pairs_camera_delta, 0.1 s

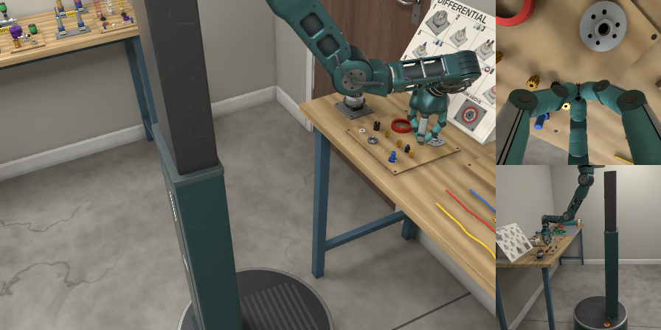R 464 -75 1294, 7 78 62, 54 50 -68, 4, tips 0 -10 152, 9 5 152, -10 6 152. Base. Camera 830, -6 -78 -63

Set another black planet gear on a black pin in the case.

position x=-19 y=-32 z=+19 rotation rx=-0.1 ry=-0.2 rz=+0.1 grip=-4 thumb thumb_x=+0 thumb_y=+5 thumb_z=-3 index index_x=-8 index_y=-4 index_z=-5 middle middle_x=+8 middle_y=-5 middle_z=-4 | base forward=+0 left=+0 turn_left=+0.0
